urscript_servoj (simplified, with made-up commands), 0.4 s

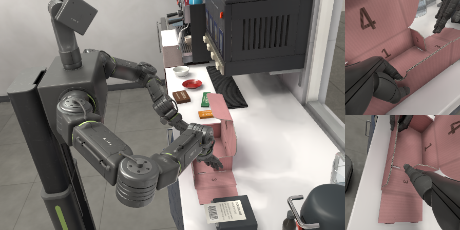R joints 75 60 -91 115 78 -64 -1, 435 -205 962, -18 -29 -94, 51 79 -34, 24, tips 47 87 63, 23 121 81, 4 127 88, -14 118 87, -34 103 72. L joints 53 41 -85 124 22 -62 87, 421 18 923, -5 -34 -94, -98 18 -1, 0, tips 13 -34 103, 14 -44 104, 4 -44 104, -11 -42 102, -24 -43 92. Torso joints 798. Base. Camera 315 -1042 1725, 4 86 -51, 99 -10 -8
right: servoj([1.3174, 1.0435, -1.5833, 2.0105, 1.3546, -1.1164, -0.0183])
right: rq_move(179)
right: set_thumb([0.047, 0.087, 0.063])
right: set_index([0.023, 0.121, 0.081])
right: set_middle([0.004, 0.127, 0.088])
right: set_ring([-0.014, 0.118, 0.087])
right: set_little([-0.034, 0.103, 0.072])
left: servoj([0.9188, 0.7228, -1.4913, 2.1591, 0.3807, -1.0750, 1.5181])
left: rq_move(255)
left: set_thumb([0.013, -0.034, 0.103])
left: set_index([0.014, -0.044, 0.104])
left: set_middle([0.004, -0.044, 0.104])
left: set_ring([-0.011, -0.042, 0.102])
left: set_little([-0.024, -0.043, 0.092])
set_torso([0.798])
set_base([0.000, 0.000, 0.0000])

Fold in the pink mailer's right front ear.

right: servoj([1.2526, 1.3544, -1.5950, 2.3020, 1.2969, -1.0811, 0.0008])
right: rq_move(178)
right: set_thumb([0.047, 0.088, 0.063])
right: set_index([0.023, 0.121, 0.082])
right: set_middle([0.004, 0.130, 0.084])
right: set_ring([-0.014, 0.121, 0.082])
right: set_little([-0.034, 0.104, 0.071])
left: servoj([0.9118, 0.7174, -1.4959, 2.1472, 0.3767, -1.0711, 1.5200])
left: set_thumb([0.012, -0.056, 0.092])
left: set_index([0.017, -0.030, 0.097])
left: set_middle([0.004, -0.037, 0.101])
left: set_ring([-0.010, -0.038, 0.100])
set_base([0.000, 0.000, -0.0002])
